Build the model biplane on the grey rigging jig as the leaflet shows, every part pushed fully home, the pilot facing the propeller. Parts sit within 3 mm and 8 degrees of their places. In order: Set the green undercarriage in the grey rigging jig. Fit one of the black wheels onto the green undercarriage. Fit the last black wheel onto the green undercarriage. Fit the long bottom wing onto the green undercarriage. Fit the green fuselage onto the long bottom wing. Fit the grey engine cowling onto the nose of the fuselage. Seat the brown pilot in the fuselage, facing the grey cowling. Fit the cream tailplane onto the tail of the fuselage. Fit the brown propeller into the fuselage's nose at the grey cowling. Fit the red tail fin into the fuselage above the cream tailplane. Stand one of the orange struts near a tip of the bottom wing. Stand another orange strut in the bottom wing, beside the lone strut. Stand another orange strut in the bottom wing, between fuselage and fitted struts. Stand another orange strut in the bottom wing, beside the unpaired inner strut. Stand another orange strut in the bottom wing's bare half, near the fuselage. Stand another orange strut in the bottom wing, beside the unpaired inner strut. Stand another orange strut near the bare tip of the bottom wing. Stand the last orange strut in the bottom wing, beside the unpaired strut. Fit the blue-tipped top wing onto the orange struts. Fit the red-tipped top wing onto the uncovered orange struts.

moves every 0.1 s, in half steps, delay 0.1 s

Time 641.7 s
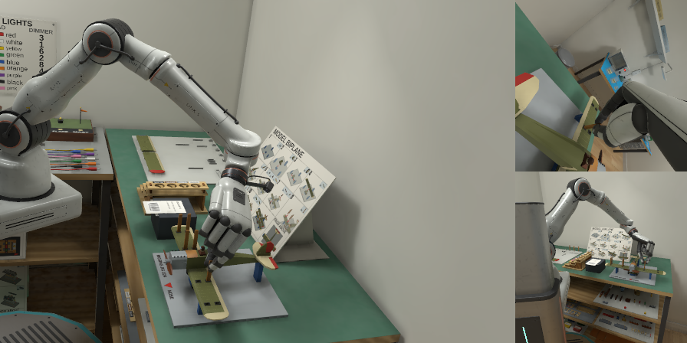C522 R499670516463590477531489406000t522555676i524576678m509564589r485561579l469560572e419563577

Rt500499500i500501500
Rt500498500i500502500
Rt501498500i500502500
Rt500495500i499506500m500500503r499499502l501500502
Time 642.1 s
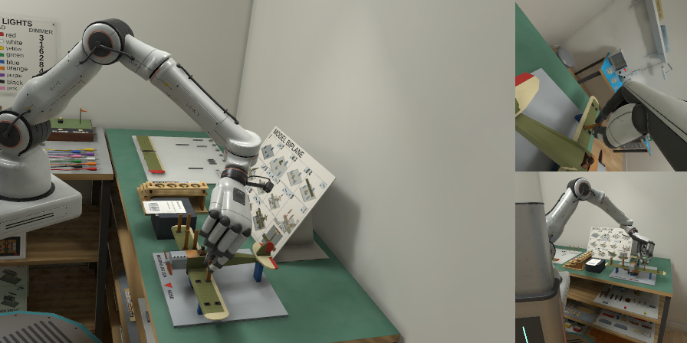C522 R499670516463590477531489406000t522553676i524579678m509564589r486561579l467560572e419563577

Rm500499507r499499505l502496504
Ri499504500m500496508r500495507l501498504
Ri499502500m500499509r500498508l501498507
Rl501499506
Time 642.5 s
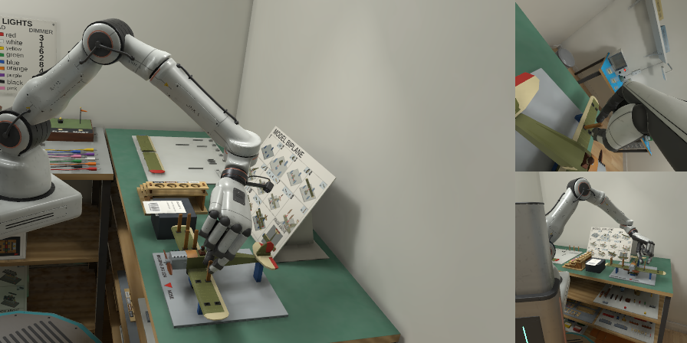C522 R499670516463590477531489406003t522549676i523585678m509561598r486557587l469557578e419563577

Rt500499501m499501506r500501505l501500504
Rr500500503l501500502
Rm500500503r500500503l501500502
Rm500500502r500499502
R499494501l500499502
